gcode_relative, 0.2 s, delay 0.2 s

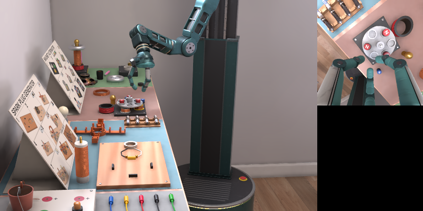R 438 -266 906, 11 -8 -99, -72 -70 -2, 31, tips 0 -24 153, 21 12 152, -21 12 152. Base. Camera 2322 260 1470, -92 -22 -31, -23 97 1

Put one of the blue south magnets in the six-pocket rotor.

G91 G1 X-17.9 Y1.6 Z0.4 A-0.9 B-4.0 C-7.1 S31.5
